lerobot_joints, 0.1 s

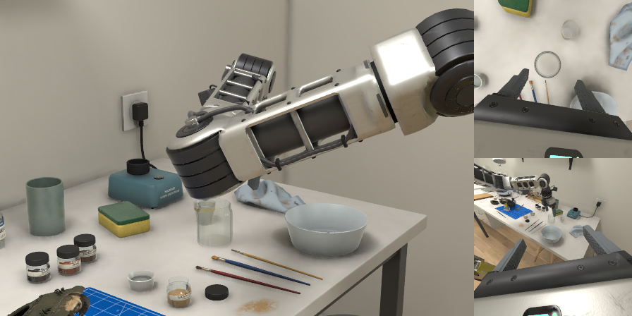R joints 19 36 -8 130 95 -66 131, 374 -72 292, 22 95 -23, 94 -14 32, 110. L joints 32 61 -29 101 53 -89 47, 474 403 108, 29 13 -95, 41 -91 0, 89. Torso joints 375. Camera -678 578 496, 95 -15 -28, -16 -99 0
{"right_j1.pos": 18.6, "right_j2.pos": 35.6, "right_j3.pos": -7.7, "right_j4.pos": 130.0, "right_j5.pos": 94.5, "right_j6.pos": -66.4, "right_j7.pos": 131.1, "right_grip.pos": 100, "left_j1.pos": 32.4, "left_j2.pos": 60.5, "left_j3.pos": -28.7, "left_j4.pos": 101.3, "left_j5.pos": 53.3, "left_j6.pos": -88.8, "left_j7.pos": 47.3, "left_grip.pos": 81, "t1.pos": 375.0}

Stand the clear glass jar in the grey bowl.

{"right_j1.pos": 18.6, "right_j2.pos": 35.6, "right_j3.pos": -7.7, "right_j4.pos": 130.0, "right_j5.pos": 94.5, "right_j6.pos": -66.4, "right_j7.pos": 131.1, "right_grip.pos": 100, "left_j1.pos": 31.9, "left_j2.pos": 61.6, "left_j3.pos": -28.0, "left_j4.pos": 99.6, "left_j5.pos": 54.1, "left_j6.pos": -87.6, "left_j7.pos": 45.5, "left_grip.pos": 81, "t1.pos": 375.0}
